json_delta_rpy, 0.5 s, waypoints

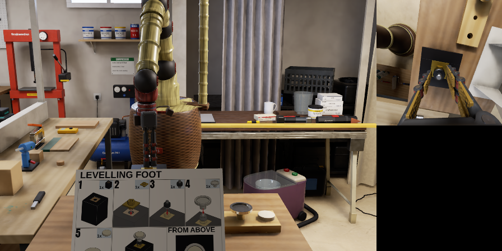R 657 90 205, -1 1 -100, 90 44 0, 42. Camera 1952 456 666, -96 -16 -25, -17 99 0

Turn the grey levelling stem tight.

{"arm": {"position": {"x": 0.2, "y": 0.6, "z": 0.4}, "rotation": {"roll": 0.1, "pitch": -0.1, "yaw": 62.3}}}
